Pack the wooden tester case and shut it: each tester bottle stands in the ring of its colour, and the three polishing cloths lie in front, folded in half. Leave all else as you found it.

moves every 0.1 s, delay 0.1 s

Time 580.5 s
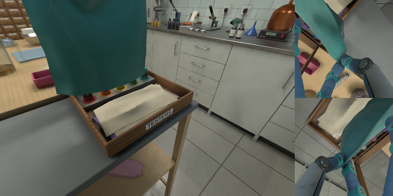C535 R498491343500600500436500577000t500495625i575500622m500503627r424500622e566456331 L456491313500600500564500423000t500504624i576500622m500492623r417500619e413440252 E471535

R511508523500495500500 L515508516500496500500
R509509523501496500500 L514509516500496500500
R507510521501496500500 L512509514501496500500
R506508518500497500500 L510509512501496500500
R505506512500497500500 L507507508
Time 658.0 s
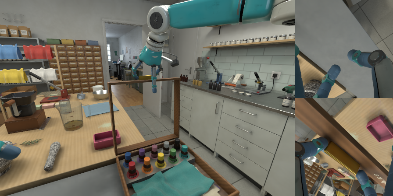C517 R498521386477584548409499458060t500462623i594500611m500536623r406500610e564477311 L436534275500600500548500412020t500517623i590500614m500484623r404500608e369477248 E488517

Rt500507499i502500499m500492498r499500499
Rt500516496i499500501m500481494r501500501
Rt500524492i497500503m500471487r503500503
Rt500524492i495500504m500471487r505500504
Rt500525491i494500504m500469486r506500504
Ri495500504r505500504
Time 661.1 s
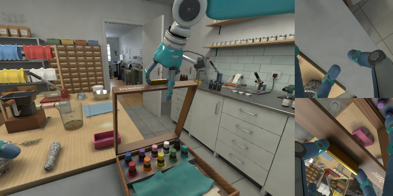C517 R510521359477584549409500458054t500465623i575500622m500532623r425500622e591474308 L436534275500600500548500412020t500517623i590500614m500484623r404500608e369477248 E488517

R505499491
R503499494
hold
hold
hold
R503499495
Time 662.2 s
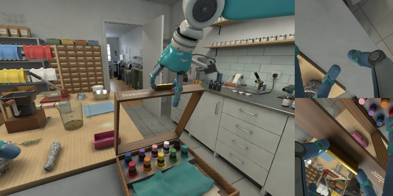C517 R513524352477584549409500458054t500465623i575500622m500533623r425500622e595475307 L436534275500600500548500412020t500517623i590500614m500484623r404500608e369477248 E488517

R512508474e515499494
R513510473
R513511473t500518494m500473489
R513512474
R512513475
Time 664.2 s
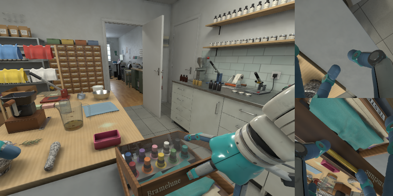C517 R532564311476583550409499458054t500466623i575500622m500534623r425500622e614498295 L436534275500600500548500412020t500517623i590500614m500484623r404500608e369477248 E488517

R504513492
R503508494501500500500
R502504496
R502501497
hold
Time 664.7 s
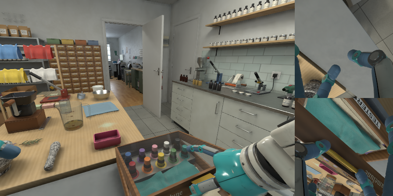C517 R533570309475582552409500457054t500466623i575500622m500534623r425500622e615504293 L436534275500600500548500412020t500517623i590500614m500484623r404500608e369477248 E488517

hold
E497508
E487532
E473565
E461594
E456607
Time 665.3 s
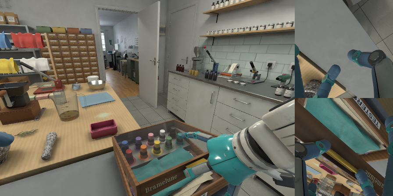C524 R530567310473582550412499453054t500467623i575500622m500534623r425500622e612501298 L434532272500600500552500414020t500517623i590500614m500484623r404500608e368474241 E486524

E458600
E469574
hold
hold
hold
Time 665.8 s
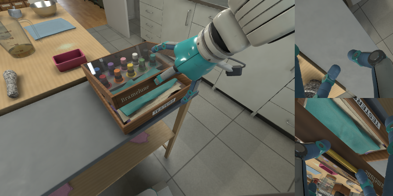C550 R513557316464582544422499437054t500467623i575500622m500534623r425500622e596491321 L427521261500600500567500426020t500517623i590500614m500484623r404500608e368464218 E475550

hold
hold
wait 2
R502501498
R502504497
R503507496500500501500
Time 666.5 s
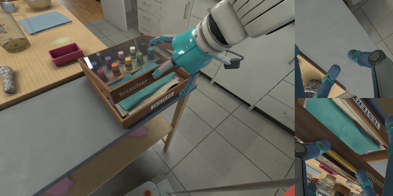C552 R513557317463582544423500437054t500466623i575500622m500534623r425500622e595491322 L427521261500600500568500426020t500517623i590500614m500484623r404500608e368463217 E474552

R503509496m500472488
R503512496501500501500
R503513496
R503514496501500501500t500516495m500471487
R503514496
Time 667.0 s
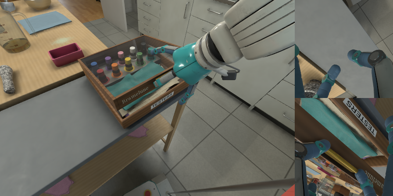C552 R514563315462581545423499437054t500466623i575500622m500534623r425500622e596495320 L427521261500600500568500426020t500517623i590500614m500484623r404500608e368463218 E474552

R503514496501500501500
R502512497
R502510497
R502508498500500501500
R501505499
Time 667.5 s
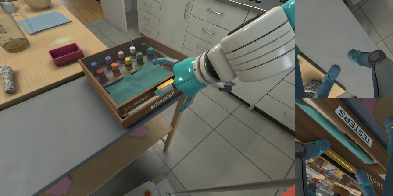C552 R515570314461580547423500437054t500466623i575500622m500533623r425500622e597501317 L427521261500600500568500426020t500517623i590500614m500484623r404500608e368463218 E474552

R501501499
R501499499500500500500
hold
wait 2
R501500499
R501502499
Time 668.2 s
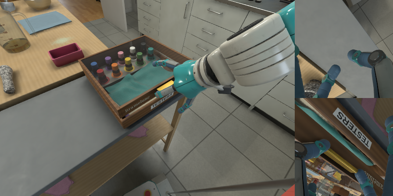C552 R515571314461579547423500437054t500466623i575500622m500533623r425500622e597502316 L427521261500600500568500426020t500517623i590500614m500484623r404500608e368463218 E474552

R501502499
R501501499
R501501499
R501501499500500501500
R501501499
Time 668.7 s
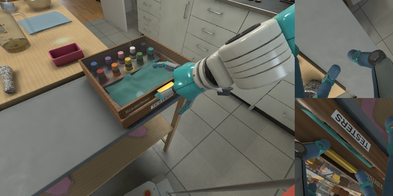C552 R515573314461579547423500437054t500466623i575500622m500533623r425500622e597503316 L427521261500600500568500426020t500517623i590500614m500484623r404500608e368463218 E474552

R501501499
R501501499
R501501499
R501501499e498499501
R501501499
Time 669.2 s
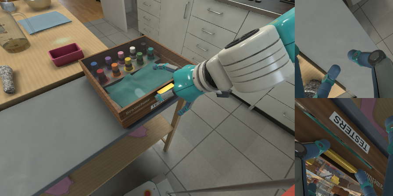C552 R515574314461579547423499437054t500466623i575500622m500533623r425500622e597503315 L427521261500600500568500426020t500517623i590500614m500484623r404500608e368463218 E474552

R501501499
R501502499
hold
R501501499501500501500
R501501499
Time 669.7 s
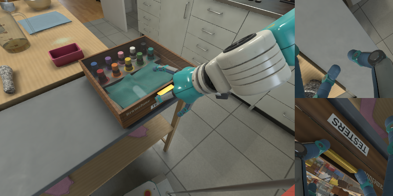C552 R515575314461579547423499437054t500466623i575500622m500533623r425500622e596504316 L427521261500600500568500426020t500517623i590500614m500484623r404500608e368463218 E474552

R501501499
R501501499
R501501500
R501502499
R501502499t500518494m500471487
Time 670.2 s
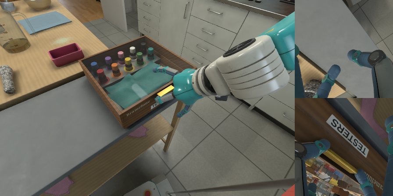C551 R515576314460578548423500436054t500466623i575500622m500533622r425500622e597505315 L427521261500600500568500426020t500517623i590500614m500484623r404500608e368463218 E474552

R500499500500500500500
Rt500519494m500470487
R501499500
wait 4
R501499500499500500500
R501500500
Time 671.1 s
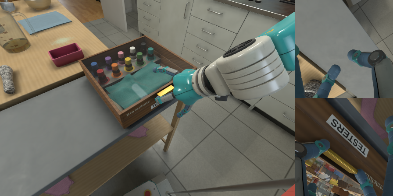C551 R515576314460578548423500437054t500466623i575500622m500533622r425500622e597505315 L427521261500600500568500426020t500517623i590500614m500484623r404500608e368463218 E474552

hold
hold
R501501500
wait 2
R501501500
hold
R501502500
hold
R501501500
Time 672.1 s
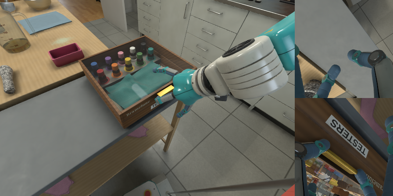C551 R515577314460578548423499437054t500466623i575500622m500533622r425500622e597505315 L427521261500600500568500426020t500517623i590500614m500484623r404500608e368463218 E474552

R501500500t500518494m500472488
R501500500
R501500500t500516495m500473489
Rt500515495m500479492
Rt500501500m500502503
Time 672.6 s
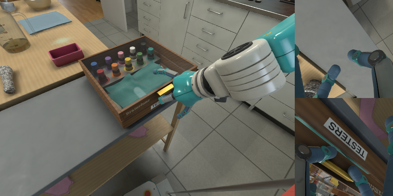C552 R515578313460579547423499437019t500480619i575500622m500512615r425500622e597505315 L427521261500600500568500426020t500517623i590500614m500484623r404500608e368463218 E474552

Rt500494503m500513508
Rt500488504i501500499m500518508r499500500
Rt500491503i504500498m500515506r496500498
Rt500475504i521500486m500511504r479500487
Rt500475502
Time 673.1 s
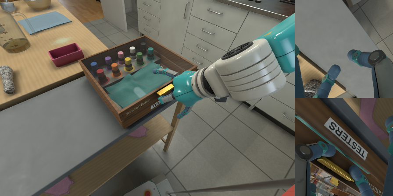C552 R515578313460579548423499437034t500474621i576500622m500521621r424500621e596505315 L427521261500600500568500426020t500517623i590500614m500484623r404500608e368463218 E474552

Rt500482500i516500489
Rt500496499
Rt500506499m500501500
Rt500510500
Rt500512500
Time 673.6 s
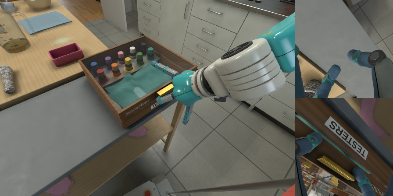C552 R515578314460578548423499436061t500454623i597500608m500528623r404500609e596505315 L427521261500600500568500426020t500517623i590500614m500484623r404500608e368463218 E474552

Rt500512500
Rt500504499m500494498
Rt500512496i497500503m500479492r502500501
Rt500520492i495500504m500466482r505500504
Ri495500504m500473485r505500504
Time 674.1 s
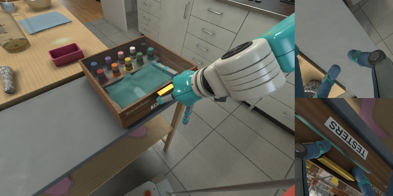C552 R515578313460579547423499436035t500472621i595500609m500519620r406500610e596505315 L427521261500600500568500426020t500517623i590500614m500484623r404500608e368463218 E474552

Rt500509497i495500504m500491495r505500504
Rt500500501i498500502m500505504r503500502
Rt500491504i502500499m500518510r498500499
Rt500486505i505500496m500528512r494500495
Rt500486505m500528510r494500495
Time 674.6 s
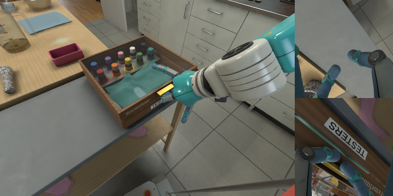C551 R515578313460579547423499437009t500483618i591500613m500505613r410500614e596505315 L427521261500600500568500426020t500517623i590500614m500484623r404500608e368463218 E474552

Rt500476505m500515505
Rt500480503i499500500m500491496r502500501
Rt500497500i496500503m500473486r505500504
Rt500512497i495500504m500469482r505500504
Rt500514497i495500504m500479487r505500504
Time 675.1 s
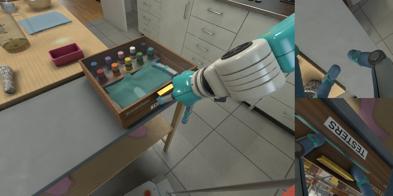C551 R515578313460579547423499436049t500457625i593500611m500518619r407500611e596505315 L427521261500600500568500426020t500517623i590500614m500484623r404500608e368463218 E474552

Rt500516494i495500504m500493497r505500504
Rt500500501i506500495m500533515r494500495
Rt500496502m500533514
Rt500493503m500539514
Rt500498500m500529505
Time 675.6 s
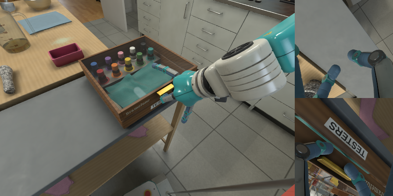C551 R515578314460578548423499437041t500468623i594500610m500522620r406500610e596505315 L427521261500600500568500426020t500517623i590500614m500484623r404500608e368463218 E474552

Rm500522503
Rt500501499m500501500
Rt500499500m500491499
Rt500499500
Rm500493499
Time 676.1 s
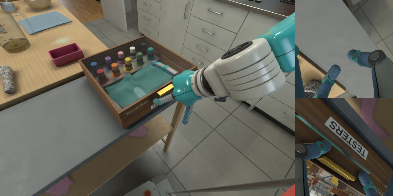C552 R515578314460578548423499437059t500468623i596500609m500540624r404500609e596505315 L427521261500600500568500426020t500517623i590500614m500484623r404500608e368463218 E474552

Rt500497500m500499500
Rt500496500m500502500
hold
hold
hold
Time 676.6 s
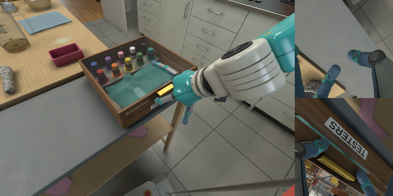C552 R515578314460578548423499437059t500463623i596500609m500536623r404500609e596505315 L427521261500600500568500426020t500517623i590500614m500484623r404500608e368463218 E474552

Rt500496500m500504500
Rm500504500
hold
Rt500499500
R501499498t500497500m500503500
R502499497
R504498495t500498500
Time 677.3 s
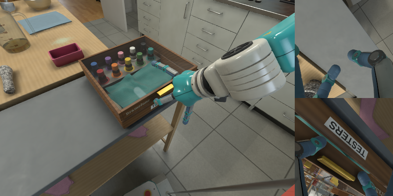C552 R515578313460578548423499437068t500459623i596500609m500540623r404500609e597505314 L427521261500600500568500426020t500517623i590500614m500484623r404500608e368463218 E474552

R506497493
R507497492
R507496492
R505496494
hold
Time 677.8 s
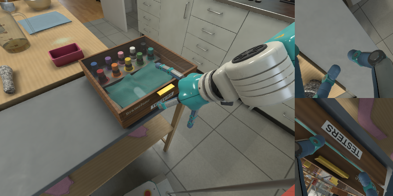C552 R518577310460578547423499436071t500457623i596500609m500542623r404500608e599506313 L427521261500600500568500426020t500517623i590500614m500484623r404500608e368463218 E474552

hold
R500499499
hold
hold
R500500499
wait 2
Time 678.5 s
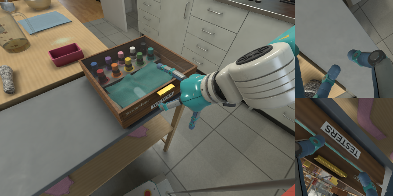C552 R518577309460578548423499436071t500457623i596500609m500542623r404500608e599506313 L427521261500600500568500426020t500517623i590500614m500484623r404500608e368463218 E474552

R500498500
R500495500
R500492500
R500487499
R500482500
R500479501
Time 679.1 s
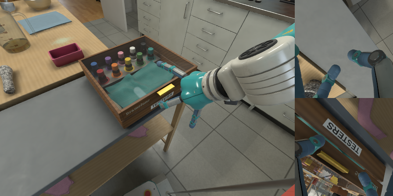C552 R518574309460578547423499436071t500457623i596500608m500542623r404500608e600505313 L427521261500600500568500426020t500517623i590500614m500484623r404500608e368463218 E474552

R498480503
R493484508
R490491513
R489499513
R491505511e490500504
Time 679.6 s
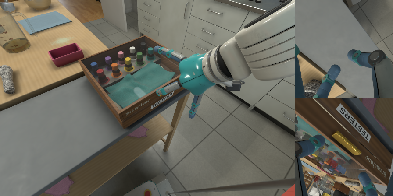C552 R516566313460579547423499437072t500457623i596500608m500542623r404500608e599500317 L427521261500600500568500426020t500517623i590500614m500484623r404500608e368463218 E474552

R495507506e493501503
R498507502
hold
hold
R501499499
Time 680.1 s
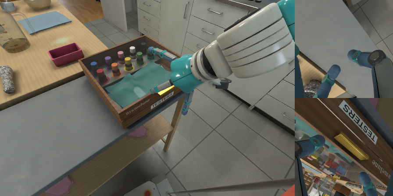C552 R513569316460578548423499437072t500457623i596500608m500542623r404500608e596500318 L427521261500600500568500426020t500517623i590500614m500484623r404500608e368463218 E474552

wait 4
R500500499
R500501499
hold
R500500500
R500501500
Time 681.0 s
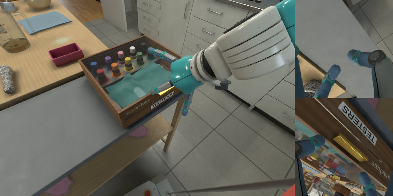C552 R513569316460578548423499437072t500457623i596500608m500542623r404500608e596500317 L427521261500600500568500426020t500517623i590500614m500484623r404500608e368463218 E474552

R501501499
R501500499
R500500499
R500501499
hold
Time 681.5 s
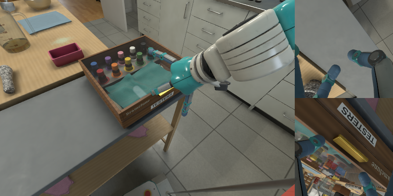C552 R513570316460578547423499437072t500457623i596500608m500542623r404500608e596501317 L427521261500600500568500426020t500517623i590500614m500484623r404500608e368463218 E474552

R501500500
R500500500
R500501500
hold
R501501499
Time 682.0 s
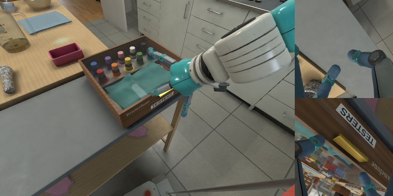C551 R513571316460578548423499437072t500457623i596500608m500542623r404500608e596501317 L427521261500600500568500426020t500517623i590500614m500484623r404500608e368463218 E474552

R501502500
hold
R500503499
hold
R501499500500500500500t500500501
hold
R500499500499500501500
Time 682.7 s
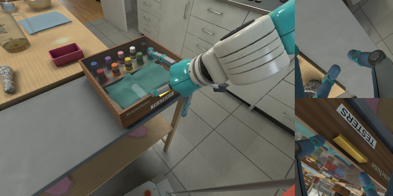C552 R513571316461578549423501437071t500458623i596500608m500542623r404500608e595502317 L427521261500600500568500426020t500517623i590500614m500484623r404500608e368463218 E474552

hold
hold
hold
hold
Re509511490
R500499500e516521480
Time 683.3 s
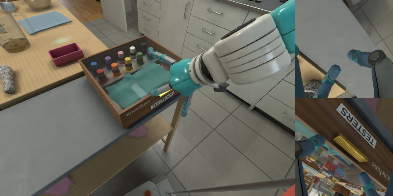C552 R513571316460578548423500437072t500457623i596500608m500542623r404500608e595502317 L427521261500600500568500426020t500517623i590500614m500484623r404500608e368463218 E474552

Re518525476
R500499500e516525474
Re514526472
R500498500e511526470
R500498501501500501500e509526469
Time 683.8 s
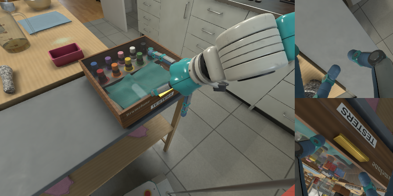C552 R513571316461579547423500436071t500458624i596500608m500542623r404500608e603514305 L427521261500600500568500426020t500517623i590500614m500484623r404500608e368463218 E474552

Re507526467
R500498500e504526465
R500498500e501525463
R500498501501501500500e498524462
Re494524461
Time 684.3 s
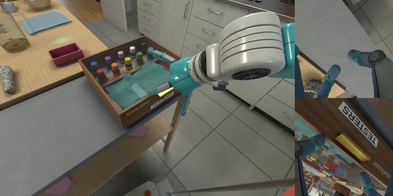C552 R513571316460579547423499436072t500457624i596500608m500542623r404500608e607528287 L427521261500600500568500426020t500517623i590500614m500484623r404500608e368463218 E474552

R501498500e492523460
R501498500e488522459
R500498501501500500500e484520458
Re481518458
R501496500501501500500t500492500m500508500e484512468 L500499499t500508500m500492500
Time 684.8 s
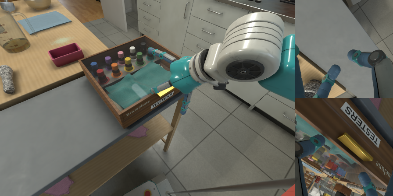C552 R513571316460579547423499436072t500457624i596500608m500542623r404500608e601540265 L427521261500600500568500426020t500517623i590500614m500484623r404500608e368463218 E474552

R501492499t500484500m500517500e492506485 L500499498t500516500m500483500
R502485499t500482500m500518500e498501499 L500498497t500523500m500476500
R503477500t500488499e500500506 L499498496t500526500m500473500
R506472501e502498509 L498498494t500526500m500473500
R510471503e505497511 L498498493
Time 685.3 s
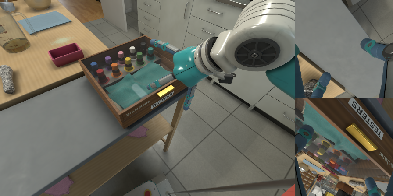C552 R514564316461578548422499437108t500439623i596500608m500560623r404500608e597543258 L426521259500600500568500426072t500543624i590500614m500458624r404500608e367463217 E474552

R515472507e508495512 L499498493t500509499
R519474509 L499498493
R521476510 L498498494
R521477511 L498498493
R521477511 L498498493
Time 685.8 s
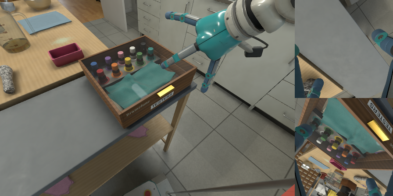C552 R523550321461579548422499437109t500438623i596500608m500561623r404500608e602540264 L425520256500600500568500426099t500556623i590500614m500444623r404500608e366462213 E474552

R521477511 L499498494
R521478511e510492507 L499498494
R519479512501500500500e487509493 L498498494
R516483510e476516488 L498498494
R511489506e494503499 L499498496
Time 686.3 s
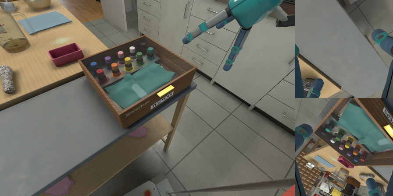C552 R534538327460578548422499437109t500438623i596500608m500561623r404500608e605537267 L424520253500600500568500426099t500556623i590500614m500444623r404500608e365461210 E474552

R507493503500500499500e511492508 L500498498
hold
hold
hold
hold
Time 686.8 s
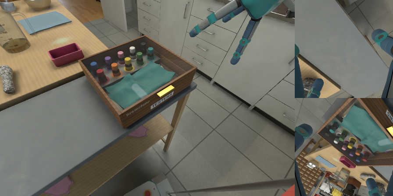C551 R536536328460578548422499437109t500438623i596500608m500561623r404500608e605537268 L424520252500600500568500426099t500556623i590500614m500444623r404500608e365461209 E474552

hold
hold
L501499500
hold
hold
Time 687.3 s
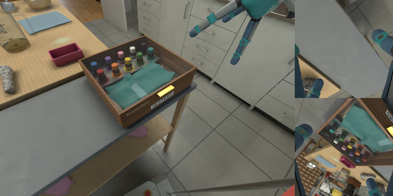C551 R536536328461579548422499437109t500438623i596500608m500561623r404500608e605537268 L424520252500600500568500426099t500556623i590500614m500444623r404500608e365461209 E474552

hold
hold
hold
hold
hold
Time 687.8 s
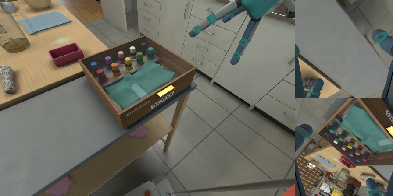C551 R536536328461579548422499437109t500438623i596500608m500561623r404500608e605537268 L424520252500600500568500426099t500556623i590500614m500444623r404500608e365461209 E474552

hold
